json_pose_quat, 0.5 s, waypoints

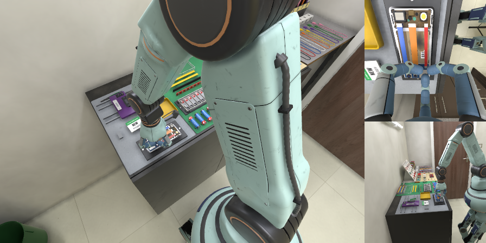R 348 66 41, 0 0 -100, -87 50 0, 10, tips 0 -13 132, 11 6 131, -11 6 131. Camera 29 169 643, 47 -33 -82, -57 -82 0
{"arm": {"position": [0.348, 0.066, 0.041], "rotation": [0.001, -0.500, 0.866, -0.001], "gripper": 0.010, "thumb": [0.000, -0.013, 0.132], "index": [0.011, 0.006, 0.131], "middle": [-0.011, 0.006, 0.131]}}

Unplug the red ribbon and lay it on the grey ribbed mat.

{"arm": {"position": [0.347, 0.066, 0.026], "gripper": 0.013, "thumb": [0.000, -0.014, 0.132], "index": [0.013, 0.007, 0.133], "middle": [-0.013, 0.007, 0.133]}}
